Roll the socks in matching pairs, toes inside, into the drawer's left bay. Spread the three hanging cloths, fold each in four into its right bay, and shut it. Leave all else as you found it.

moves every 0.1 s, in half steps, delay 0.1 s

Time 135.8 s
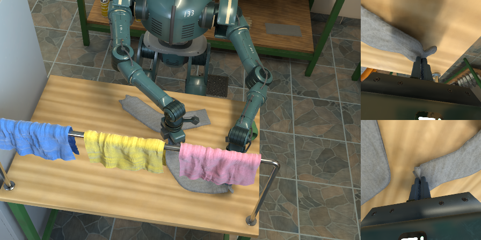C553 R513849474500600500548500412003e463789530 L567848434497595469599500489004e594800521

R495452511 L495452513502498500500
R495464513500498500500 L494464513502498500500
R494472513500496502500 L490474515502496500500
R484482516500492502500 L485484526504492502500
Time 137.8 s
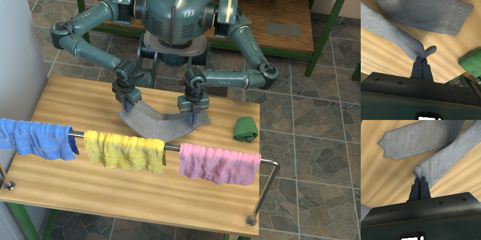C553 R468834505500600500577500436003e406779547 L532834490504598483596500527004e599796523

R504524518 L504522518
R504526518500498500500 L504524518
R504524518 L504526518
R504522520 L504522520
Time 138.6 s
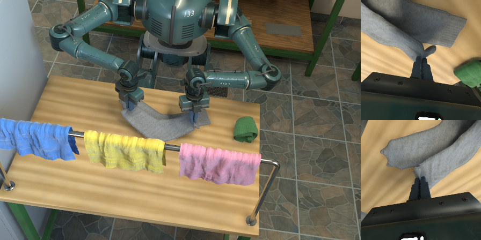C553 R470842513500600500577500436003e404783548 L534842499505599484596500527004e603800525

R505512524 L505512524
R505514524 L505514524
R505516524 L505514524
R505516524 L507516523
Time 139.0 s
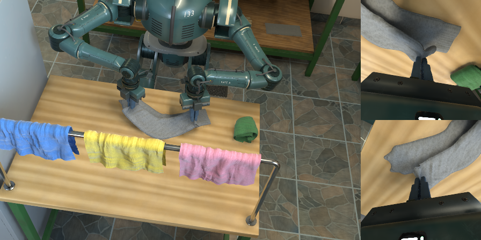C553 R471845518500600500577500436003e403785549 L535845503505599484596500527004e605802527

R505518522 L507518523
R505520522 L505520522
R505522524 L505520522
R505522522 L505522524
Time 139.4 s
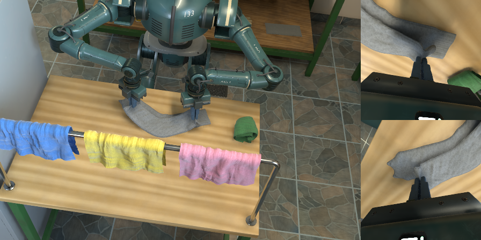C553 R472849523500600500577500436003e402787550 L536849508505599484596500527004e607804528

R507522521e500502500 L505522524
R505522522e502504500 L505524522
R505522522 L504522520
R504520518 L504518516
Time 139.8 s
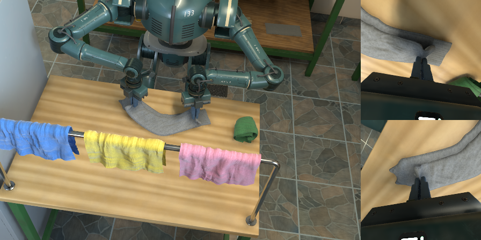C553 R473853527500600500577500436003e402788550 L537854513505599484596500527004e609806530

R501512510 L501510510
R500504504 L500506504
L500502502
hold
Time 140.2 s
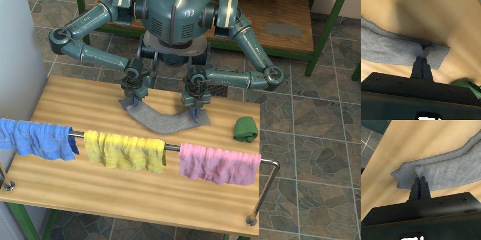C553 R474856529500600500577500436003e402790550 L538856515505599484596500527004e609807531

hold
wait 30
R500502504 L502500502
R499502506 L503500506
R499504510 L505502509
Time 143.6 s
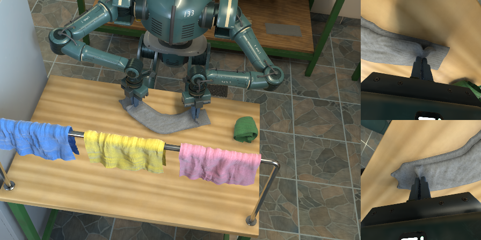C553 R474856530500600500577500436003e402790550 L538856515505599484596500527004e609807531

R499506510 L505504509
R499510508 L505508507
R498512504 L502510504
R498512502 L500510502
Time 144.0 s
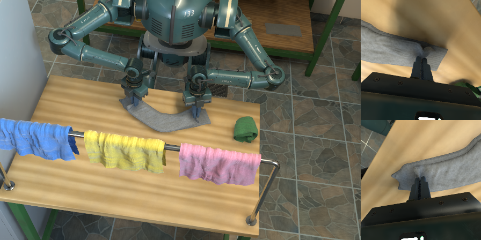C553 R473857531500600500577500436003e402790551 L539857517505599484596500527004e611808532

R498508502
R500504500 L500504500
R500502500
hold
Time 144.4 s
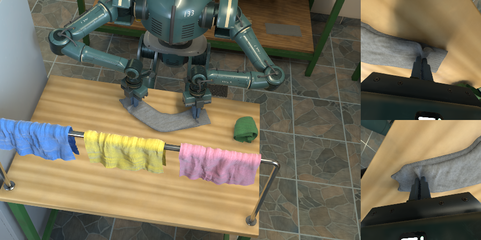C553 R473859532500600500577500436003e401791551 L539858517505599484596500527004e611808533

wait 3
R500502500
L500502500
R500502500500500500505 L500502500500500502504
R498500502 L502500500
R497500504500500500506 L504500502500500500507
R495502505 L506500501
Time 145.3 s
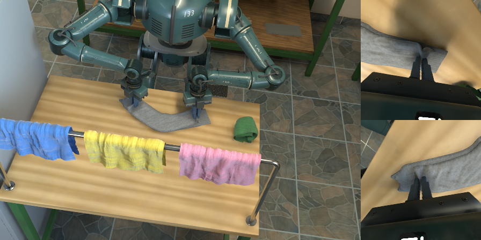C553 R473859532500600500577500436011e401791551 L539858517504599484596500527010e611809533

R495502505500500500506 L506502501500500500506
R495500505 L506502501
R495500505500500500506 L506500503500500500507
R494502503 L508500503
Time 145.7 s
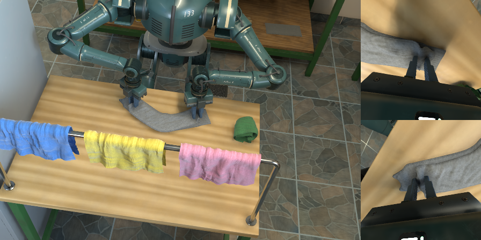C553 R472859533500600500577500436023e400791552 L541858517504599484596500527023e612808534

R495502505500500500506 L508502501500500500506
R495502505 L506502501
R495502505500500500507 L506502501500500500506
R495502505 L506502501
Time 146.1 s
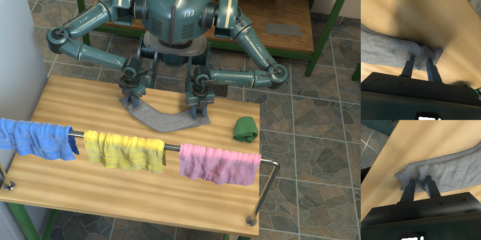C553 R471859534500600500577500436035e399792553 L542858518504599484596500527036e614808535

R497500504500500500506 L506502501500500500506
R495502505 L506502501
L506504501
hold
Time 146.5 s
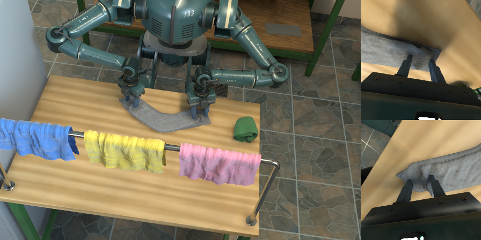C553 R470859535500600500577499436044e398792554 L543859518504599483596500527043e615808536

R498502500 L502502500
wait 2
R500500500
R500496500
R498492502
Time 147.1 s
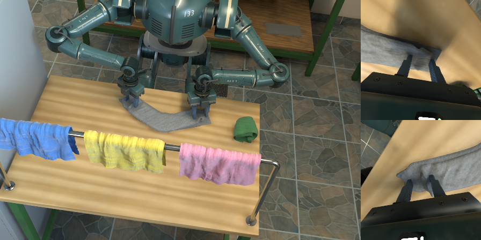C553 R469859535500600500577499436044e398792555 L544859518504599483596501527043e616808536

R496488502
R497486504
R493490509498500498500
R488496516495500495500
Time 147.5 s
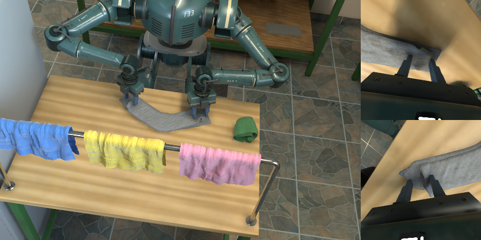C553 R469857536500600499577499436044e397791555 L544859518504599484596501527043e616808536

R484502520495500493500
R484502520495500495500
R490504515496500497500
R495506509498500496500
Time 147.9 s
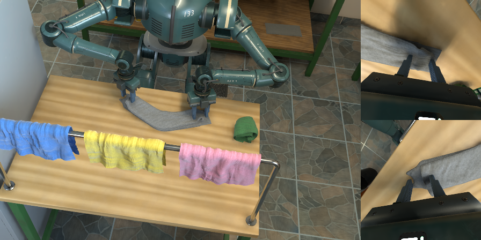C553 R466857540505600496577494436044e392791562 L544859518504599484596501527043e616808536

R498510502
R500510500
hold
R500502500
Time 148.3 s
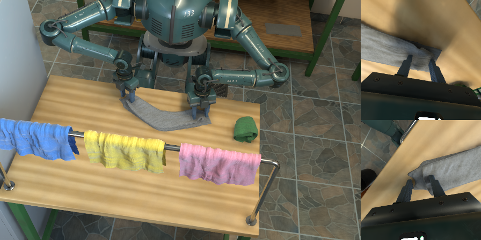C553 R465859540506600495577492436044e391791564 L544859518504599484596501527043e616808536

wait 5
R500502500
R500504500
hold
R500504500
R500504500
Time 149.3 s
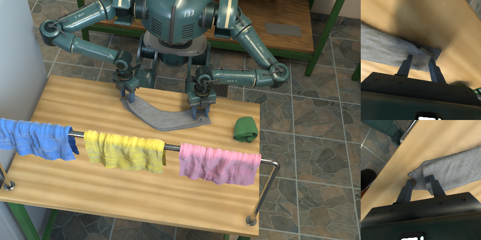C553 R465859540506600495577492436044e391792564 L544859518504599484596501527043e616808536

R500504500500500500494
R502502500
R502502500500500500489
R502502498
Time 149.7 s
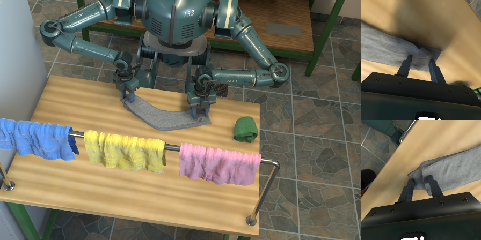C553 R466859540506600495577492436034e391792564 L544859518504599484596501527043e616808536

R502504498500500500495
R502504498
R502504498502500502495
R502504498
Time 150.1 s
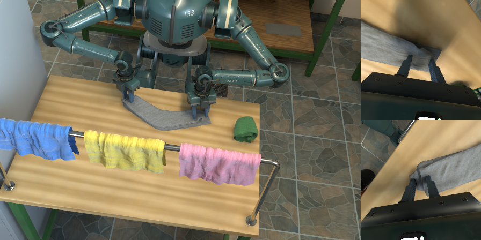C553 R466859539507600494577491437024e391792563 L544859518504599483596501527043e616808536

R502506498500500502495
hold
R502504500500502500495
R502504498
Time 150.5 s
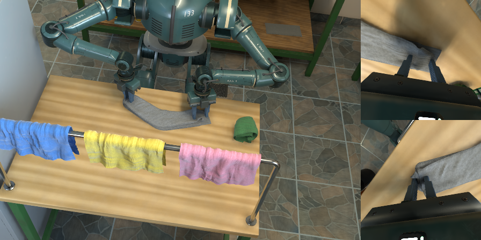C553 R467859539506600494577491437015e392792562 L544859518504599483596501527043e616808536

R502506498502500502495
hold
R502506498
R502504498
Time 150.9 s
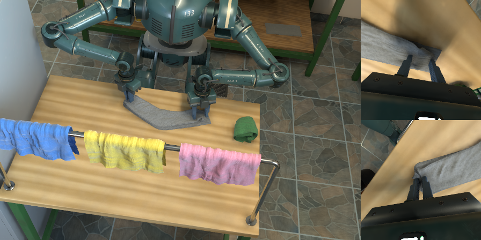C553 R467859539506600495577492436009e392792562 L544859518504599483596501527043e616808536

R502504498500500500490
R504504498
hold
R502506498
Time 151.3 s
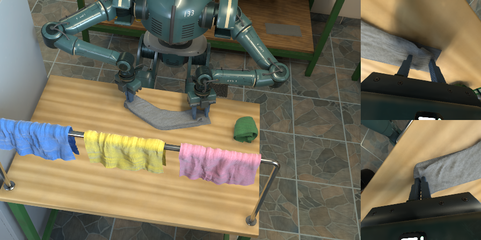C553 R468859538506600494577492437004e393792561 L544859518504599483596501527043e616808536

hold
hold
hold
R500504500
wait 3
R500498498
R502496498502500502500
R503490496505502505500
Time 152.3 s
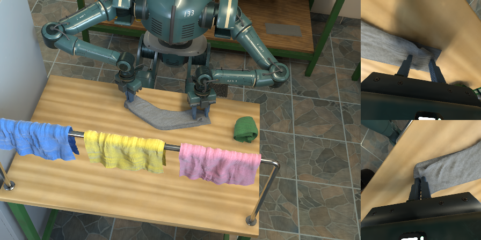C553 R468859538506600494577492437004e393792561 L544859518504599483596501527043e616808536

R505482493507502507500
R505478493507500507500
R507480493507500507500
R509482491509500509500
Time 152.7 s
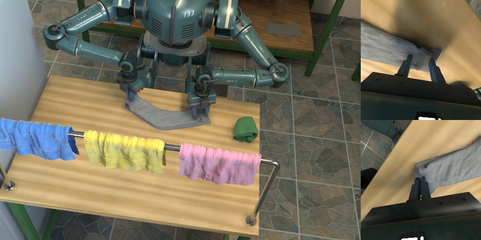C553 R469856537502600499577498436004e396790557 L544859518504599484596500527043e616808536

R511482491512500513500
R513484488512500513500
R515484488510500513500
R517486488510500515500
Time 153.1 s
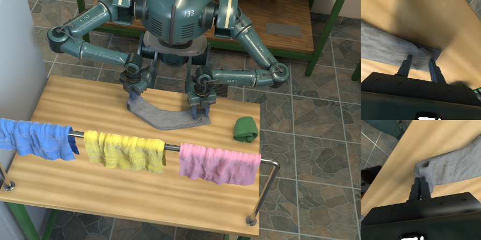C553 R471852535494600506577508436004e402788550 L544859518504599484596500527043e616808536

R519488488512500515500
R516492486512500513500
R516496486512500513500
R516498486510500513500
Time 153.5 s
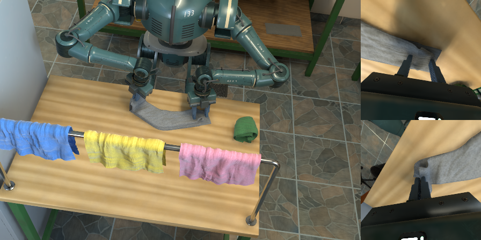C553 R475849532484598514575521437004e411787543 L544859518504599484596500527043e616808536

R516500486510500513500
R514502486512500513500
R517506488512500515500
R517506488512500515500e548496478
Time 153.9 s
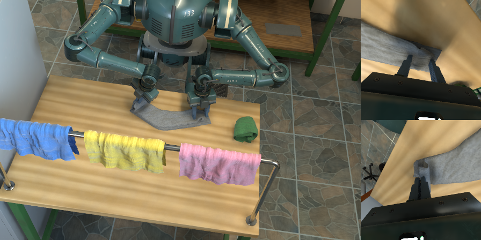C553 R478849529475595521573533439003e420787538 L544859518504599484596500527043e616808536

R517506488512500513500e546486480
R515506488510500513500e546486482
R515510488510500513500e546492484
R513512488509500511500e545496487
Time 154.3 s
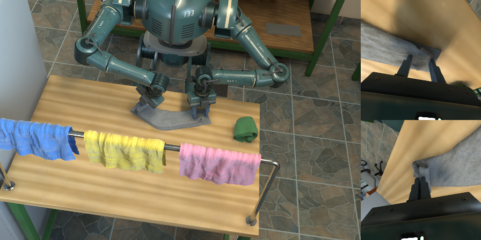C553 R481851527466589529569545443003e430785533 L544859518504599484596500527043e616808536

R511516491509500509500e541500489
R511518491507500509500e539502491
R511518493507500509500e541502491
R507514495505500507500e532496494
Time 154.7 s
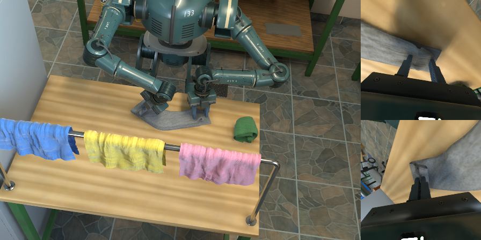C553 R484854525459585535565553446003e439785531 L544859518504599484596500527043e616808536

R503510496505500505500e522494495
R502504496502500502500
hold
R500500500
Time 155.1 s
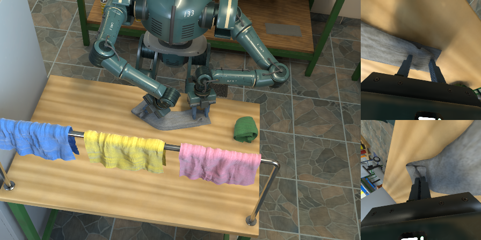C553 R485856524456582537562558448003e444784530 L544859518504599484596501527043e616808536

hold
hold
L500498500
R500502500498500498510 L500494500
R502502498496500497504 L500488500
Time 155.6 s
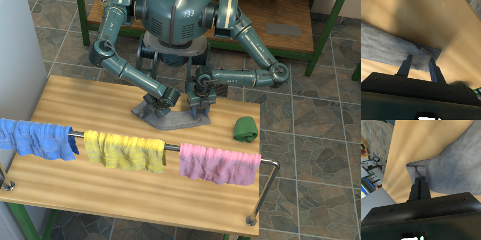C553 R485856524456582537563558447003e444784530 L544859518504599484596500527043e616808536

R502500498495498495500 L500482500
R504500498495498495503 L500476500
R504500498495500495509 L502472500
R504500498495500493500 L500472500
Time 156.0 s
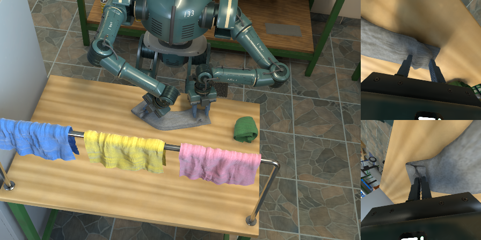C553 R485856523458584534565554446009e442783530 L544855518504599484596500527043e616807536

R502500498493500493505 L500474498
R502500498493500493500 L500472498
R506500497495500495505 L500470500
R505500495495500495500 L500470502
